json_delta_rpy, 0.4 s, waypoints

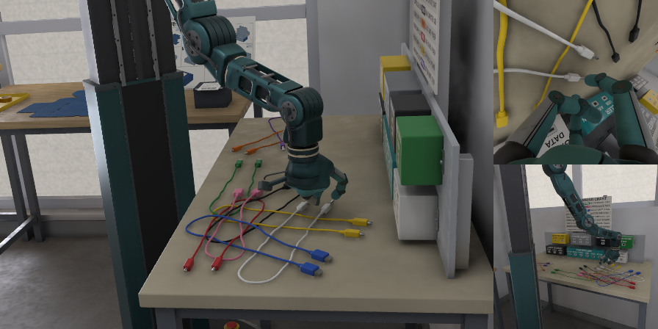R 424 185 37, -35 54 -76, -42 64 65, 37, tips 0 29 107, 22 13 152, -22 13 152. Base. Camera 1424 -544 554, -83 46 -33, 51 86 -7

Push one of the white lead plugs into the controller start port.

{"arm": {"position": {"x": -0.5, "y": 1.8, "z": -26.6}, "rotation": {"roll": -0.3, "pitch": -0.2, "yaw": -1.0}, "thumb": {"thumb_x": 0.0, "thumb_y": 0.6, "thumb_z": -0.8}, "index": {"index_x": -0.1, "index_y": -0.4, "index_z": -0.1}, "middle": {"middle_x": 0.1, "middle_y": -0.5, "middle_z": -0.1}}}
